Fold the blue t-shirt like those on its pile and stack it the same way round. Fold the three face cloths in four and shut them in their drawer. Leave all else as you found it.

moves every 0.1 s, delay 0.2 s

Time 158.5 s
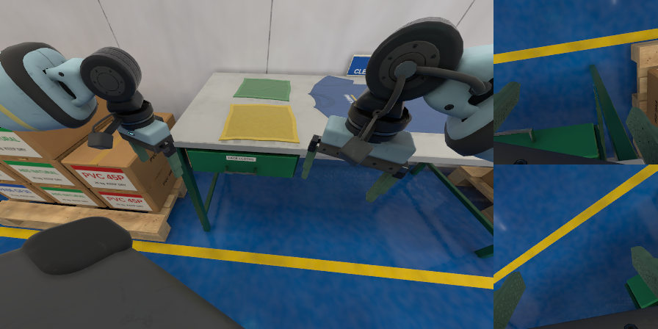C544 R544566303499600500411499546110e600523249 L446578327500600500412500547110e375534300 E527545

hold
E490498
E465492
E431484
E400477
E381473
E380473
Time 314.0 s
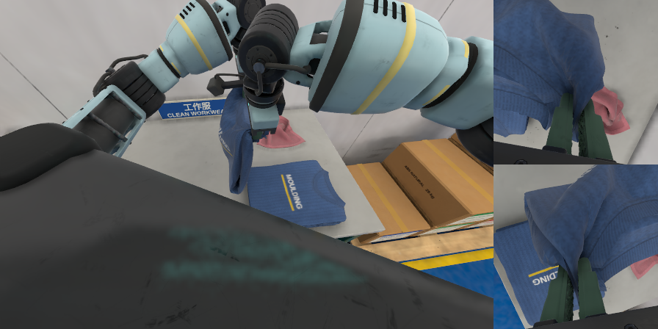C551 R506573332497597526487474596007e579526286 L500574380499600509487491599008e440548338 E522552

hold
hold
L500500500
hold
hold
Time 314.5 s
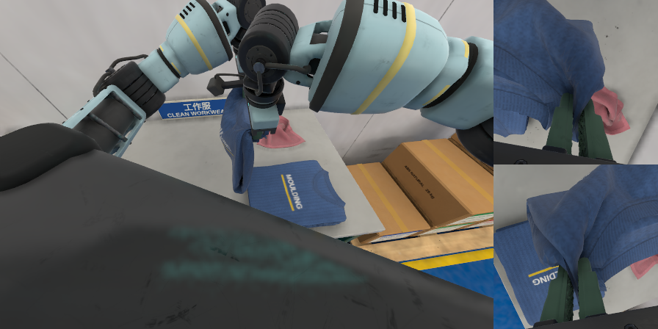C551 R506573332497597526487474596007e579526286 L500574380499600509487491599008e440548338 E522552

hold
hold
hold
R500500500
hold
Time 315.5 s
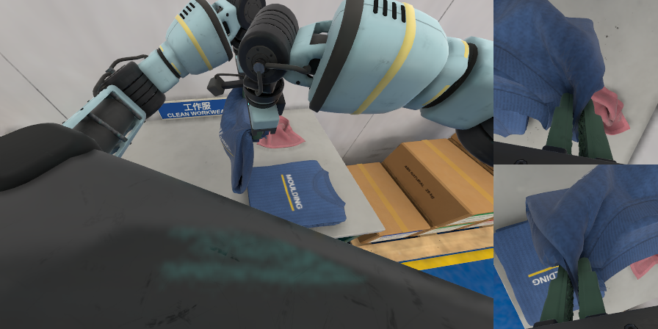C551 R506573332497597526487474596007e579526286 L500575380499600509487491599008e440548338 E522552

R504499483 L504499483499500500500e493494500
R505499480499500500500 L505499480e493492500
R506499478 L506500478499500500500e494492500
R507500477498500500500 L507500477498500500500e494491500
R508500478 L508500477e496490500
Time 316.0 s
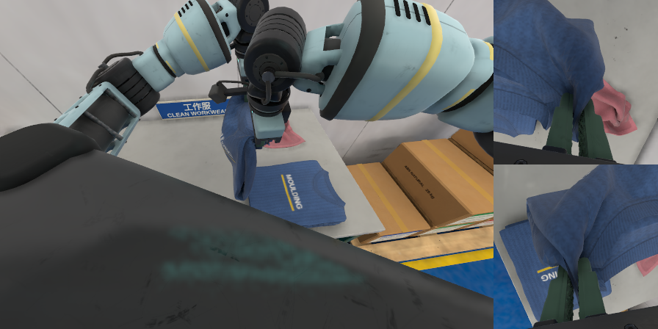C551 R508573324497597525488474596007e583525284 L502574373499600508487492599008e437547338 E522552

R508500479 L508500479498500500500e497490500
R508500480499500500500 L507499481e498489499
R507501482498500500500 L507500482498500500500e499489499
R507500485 L508499484e500487499
R507501486498500500500 L508501487498500500500e501488499
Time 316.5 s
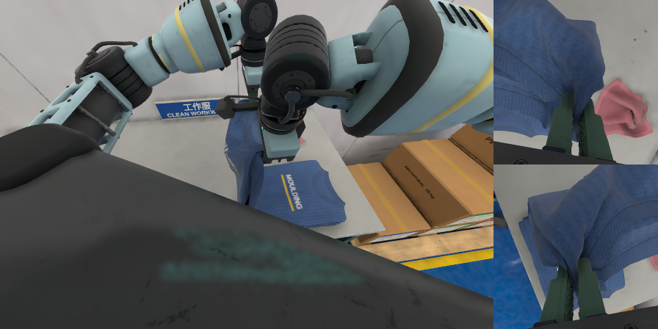C551 R512573313497597524487476596007e589525282 L506574361499600505487495599008e435541338 E522552

R508500488 L508500489498500499500e502490499
R508500490 L508500491498500499500e503492500
R507500493499501500500 L507501493
R507501496498501499500 L507501496499500500500
R507501498 L507500498499500500500
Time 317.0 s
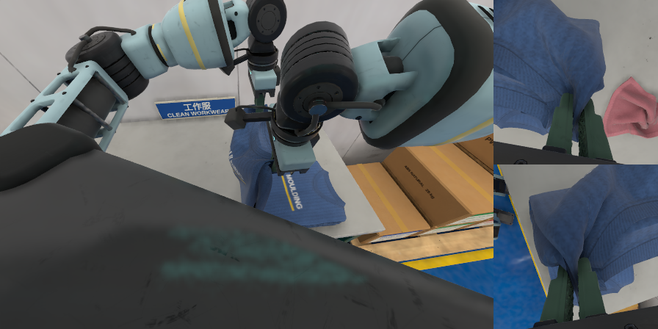C551 R517573306497598522488478597007e595525279 L510575354500600502487498599008e437535337 E522552

R508504499 L507504500
R508510500 L508510501
R508514501 L509514501
R509517501 L509517501
R510517501 L509517502
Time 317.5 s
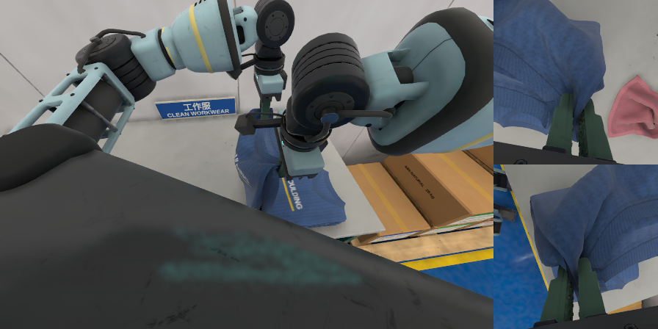C551 R520576306498598521488479597007e597526278 L514577354500600501487499599008e440536338 E522552

R510515501 L510514502
R511512501 L512512501
R512511501 L512512502
R512511501 L512511502
R512511501 L513510502
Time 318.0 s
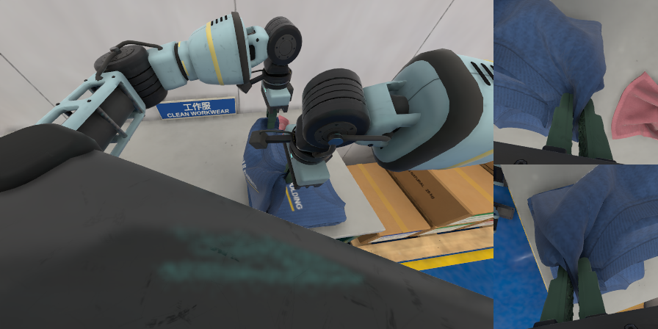C551 R526584307498598521488479597007e602531276 L520586355500600501487499599008e445540338 E522552

R513511501 L513511502
R514510502 L514511502
R514510502 L514510502
R514510501 L514510502
R513511501 L514510502
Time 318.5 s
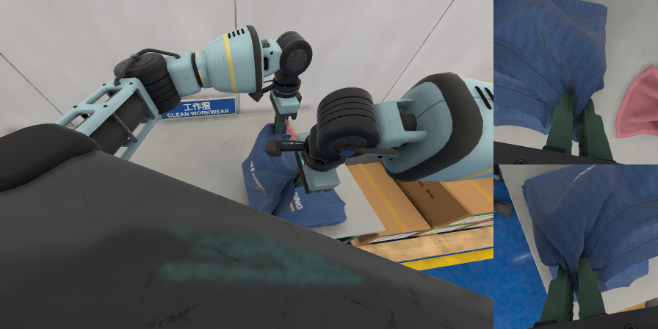C551 R533590308498598521488479597007e608535273 L527592356500600501487499599008e452543337 E522552

R513510501 L513510502
R513510501 L513510502
R513511501 L513511502499500500500
R513511501 L513511501
R513511502 L513511501499500499500e513502496
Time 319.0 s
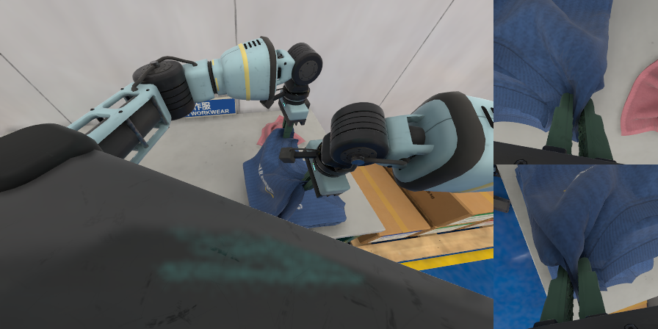C551 R540596309498598521488479597007e614539269 L534597357500600500487500599008e459546336 E522552

R512511502 L513511502
R512511501 L513511502
R512512501499500501500 L512512501499500500500
R512510501 L511510501
R510509501 L510509501499500500500
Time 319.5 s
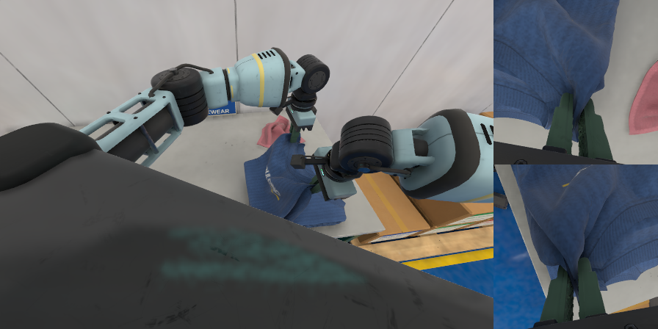C551 R547602310498598521488479597007e618543265 L541604358500600499487501599008e467548334 E522552

R508507500 L508508501
R505506500 L506505501
R503503500 L503502501
hold
hold
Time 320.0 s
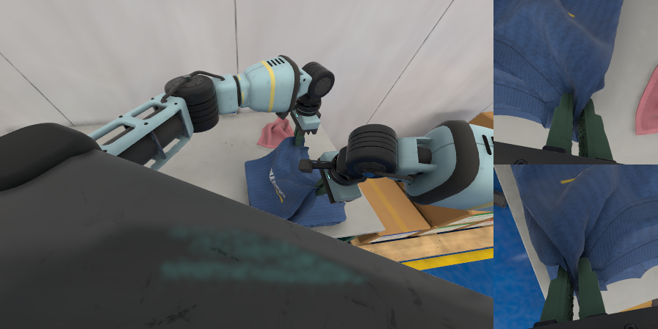C551 R552607310497598520488479597007e621545262 L546608358500600497487503599008e473551332 E522552

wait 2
R500500500 L500500501499500500500
L500501501
R500501500
hold
L500500500
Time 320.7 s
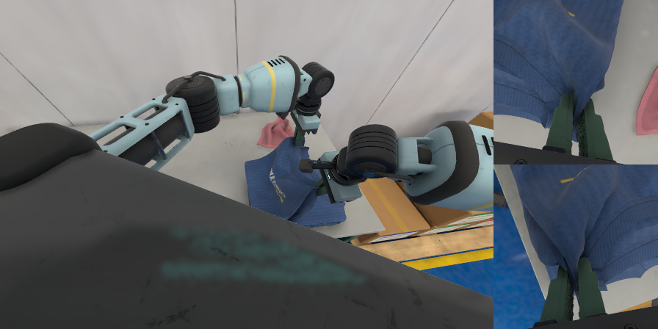C551 R552607310497598520488479597007e621545262 L546608358500600496487504599008e474551331 E522552

hold
hold
Le499504502
R500499500 L500499500
Re503502506 Le496506509
R500497500e505504508 L500496501e494505513
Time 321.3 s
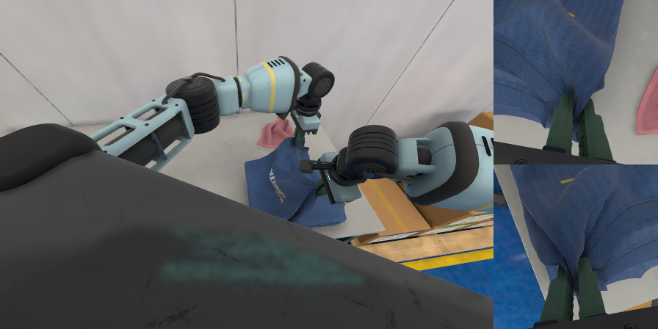C551 R552607310497598520488480597007e621545261 L546608358500600496487504599008e474551331 E522552

R500500499500500500500e506510510 Le495510515
Re505509510 Le495508515
Re505511511 Le496510514
Re505514511 Le496513515
Re504514511 L500497500501500500500e497514514
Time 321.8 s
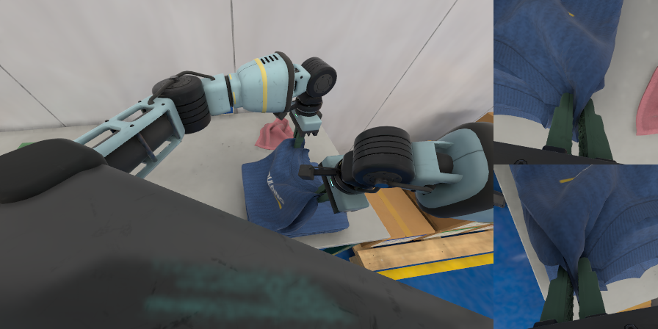C551 R548599300497598520488479597007e620543257 L542601348500600496487504599008e467550329 E522552

Re503515511 Le499515513
R500499500e502515511 L499498500e500515511
Re502514510 Le500514510
Re501513509 Le501514508
R500500500e500513508 L500500500e502514507
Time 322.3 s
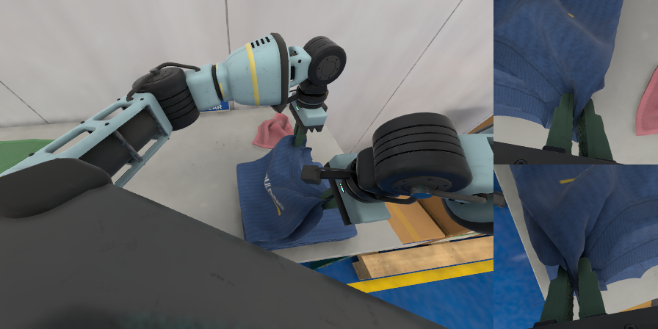C551 R544587291497598521488479597007e619538253 L538588339500600497487503599008e463544326 E522552

Re500513508 Le503513506
Re499513507 Le503513505
R500500500e499512506 Le503512504
Re499510505 L500500500e503510503
Re499509504 Le503509502
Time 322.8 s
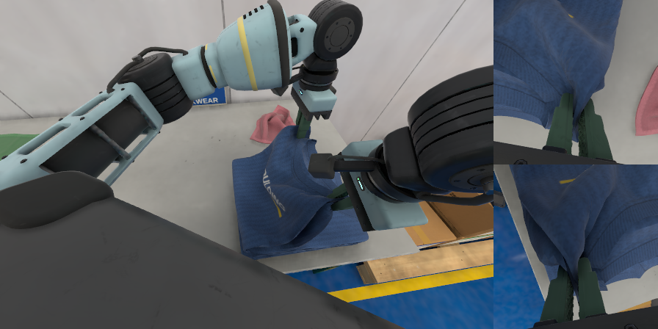C551 R542573285497598521488479597007e617531251 L535574333501600497487503599008e461538324 E522552

Re499507504 Le502507502
R500502500 L500501500
Re499505502 Le502506501
L500500500
hold
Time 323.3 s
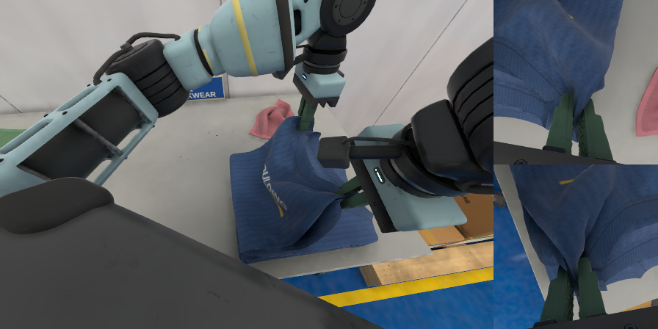C551 R541565283497598521488479597007e615528250 L534566331501600497487503599008e461534323 E522552

hold
L500501500
R500501500
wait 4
R502503500 L503503500
R505505499 L505505500499500500500e504497499
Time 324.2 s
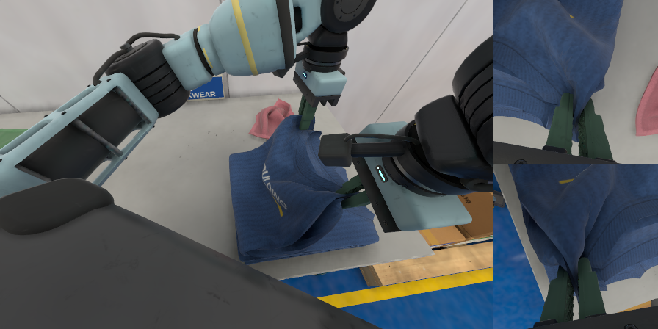C551 R540564283497598521488479597007e615527250 L534566330501600497487503599007e461534322 E522552

R508508499 L507508501e506496499
R509509499500500499500 L509509501499500500500e506496498
R510511499 L511511500e507496497
R511511499 L512510501499501500500e508494496
R512513499 L511513501e510500497
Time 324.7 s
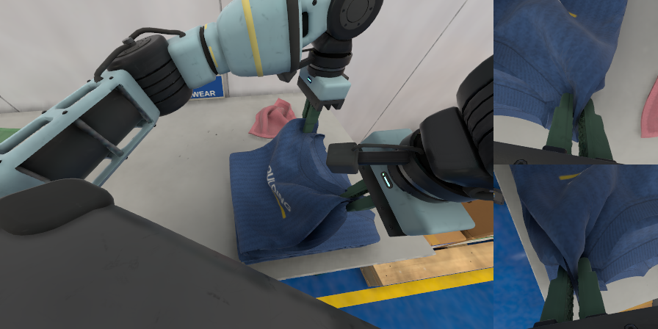C551 R544568282498598521488479597007e618530247 L539569330500600495487505599007e464532321 E522552

R512513500 L511513501499500500500e511505497
R511512500 L511512501499500499500e509505497
R510513500 L511512501499500499500
R510514500 L511515501498500500500
R511513501 L511514501498500500500
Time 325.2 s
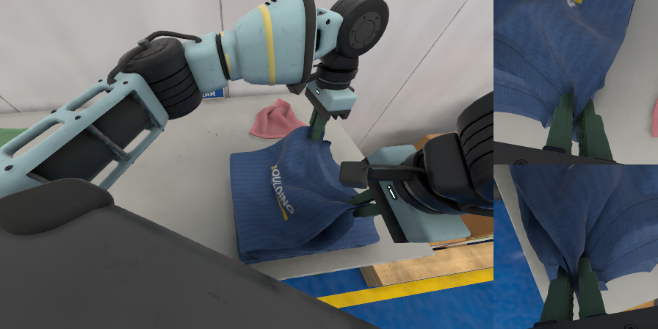C551 R550574282498598521488479597007e622534243 L544575331501600493488507599008e468533320 E522552

R511513501 L511513501498500500500
R511513501 L511513501
R510514501 L511513501498500499500
R510514501 L510514501498500499500
R510514501 L510514501498500499500
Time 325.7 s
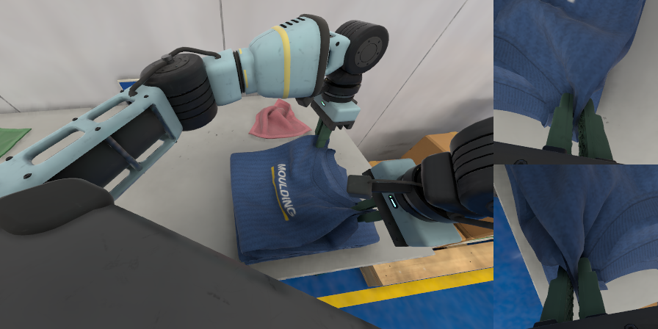C551 R556581283498598521488479597007e626539237 L550583331501600490488510599007e475537317 E522552

R510513501 L510514501498500500500
R509514500 L510514501498500500500
R508514500 L509515501498500500500
R508515501 L508515501
R507515501 L507515501499500499500
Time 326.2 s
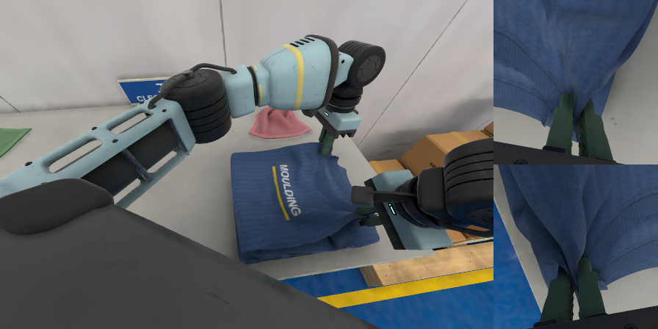C551 R561589283498598521488479597007e628544232 L555590332501599486488514598007e481541314 E522552

R507515501 L507515501
R506515501 L507515500498500500500
R506514500 L506514500
R505513500 L505513500499500500500
R504512501 L504512500
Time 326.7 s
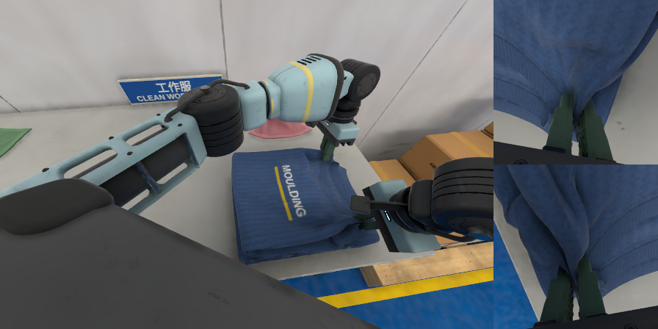C551 R565597284498598521488479597007e630548228 L559598332501599483488517598007e487545309 E522552

R504511501499500500500 L503510500499500500500
L503510500
hold
hold
hold
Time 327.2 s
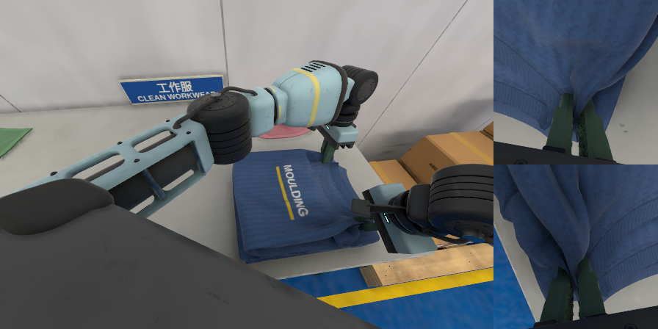C551 R566599285497598522487478597007e631550227 L560601333501598483488517598007e492546307 E522552

hold
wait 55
R503505500 L502504500
R503501500 L502500500
R502499501 L501498500
R502497501 L501497500
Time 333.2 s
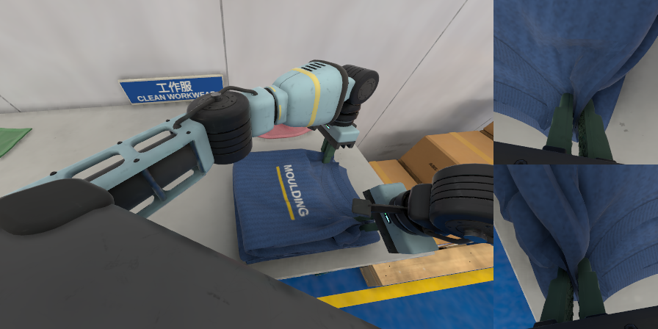C551 R566599284497598522488478597007e631550227 L560600333501598483488517598007e492546307 E522552

R503498501 L502498500
R505500501 L504499500
R508501501e502497495 L504500501
R509501501e503497493 L504501501
R506501500e502499495
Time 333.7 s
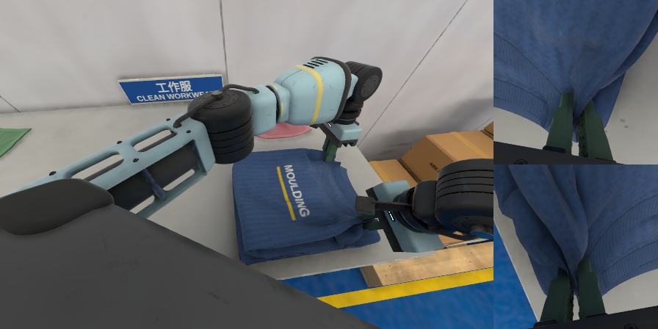C551 R567598284498598520488479597007e631549226 L561599332502598482488518598007e493545305 E522552

Re501499498
hold
hold
R501501500
hold
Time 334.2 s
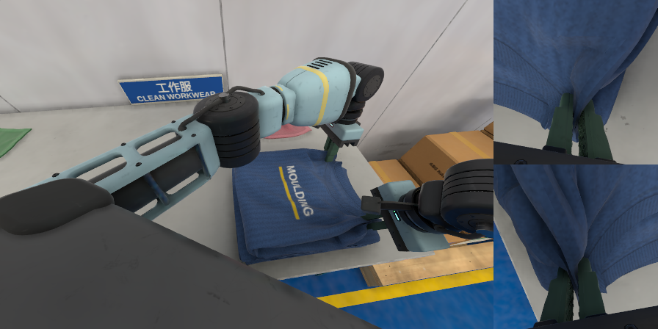C551 R570598285498598521488479597007e632548224 L562599333501598483488517598007e495545303 E522552

R500501500500500500503 L500501500500500500510
hold
R499500500500500500509 L499501500499500500503
R499500499 L498500501
R499500499500500500507 L499500502500500500507
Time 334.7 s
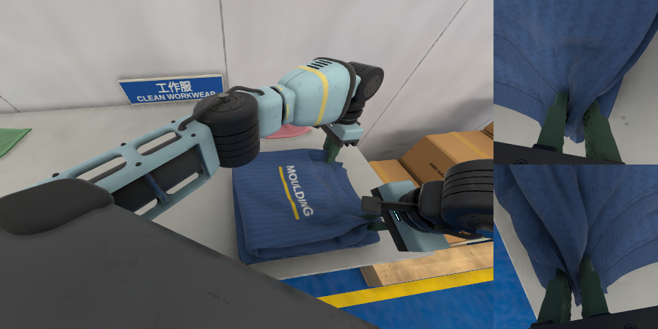C551 R570598285498598521488479597010e632548224 L562599333501598483488517598018e495545303 E522552

R499500498499500500500 L499500502502500500500
R500500497497500499507 L499500502504500500507
R500500496496500499500 L499500504505499500500
R500500496495500499506 L500500505506500500506
R501500495495500500500 L500500506506500501500
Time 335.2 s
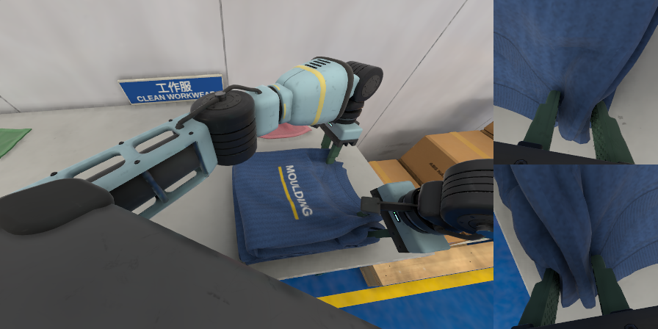C551 R570598284498598519488481597033e631548225 L561599333502599485488515598033e493545305 E522552

R502500494495500500507 L499500507506500501507
R502499493495500499500 L499500507506500500500
R500499494495500499500 L499499507506500500500
R500500496
L500500502
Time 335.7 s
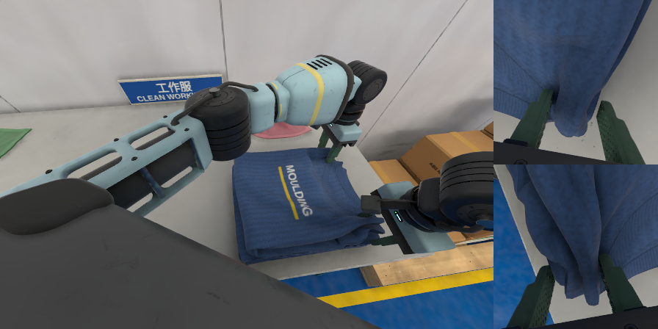C551 R570598280499600509487491599046e631547227 L561599337501600497488503599046e490544307 E522552

hold
hold
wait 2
L500500499
hold
hold
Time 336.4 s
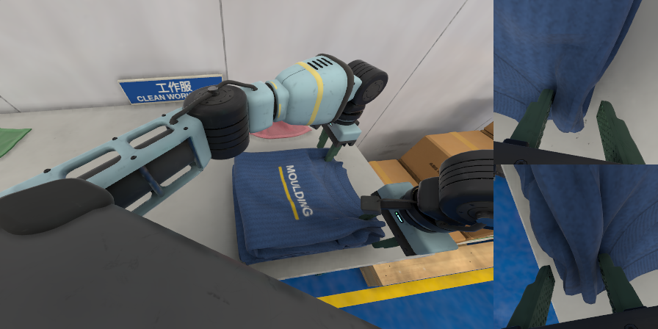C551 R570598280499600507487493599046e631547226 L561599338501600499488501599046e490544307 E522552

L500500500501500500500
hold
hold
R500500496498500500500 L499500505502500501500
R501500492497500500500 L499499509504500501500e501495499
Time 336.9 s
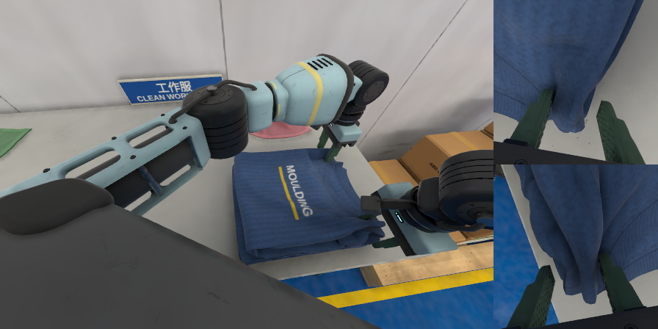C551 R570598280499600507487493599046e631547226 L561599338501600500488500599046e490544308 E522552

R502500488496500499500 L499499512506500501500e500494500
R502500486496500499500 L498499514507500501500e499496500
R502499485495500499500 L498499516509500501500
R502499485494500499500 L498498517510500501500
R502499487495500500500 L497498516509500501500
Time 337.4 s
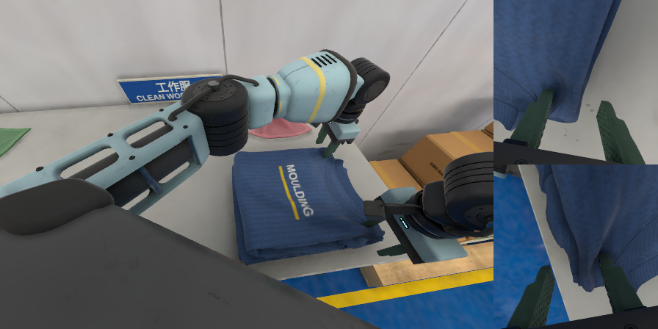C551 R571597274500600502487498599046e631546225 L560598343499600509488491599046e490542307 E522552

R502496489496500500500 L496495514508499501500
R504492491 L494493512506499501500
R505489493498500500500 L493490510504500500500
R506487495 L491488508503500500500
R506487497 L491487506503500500500
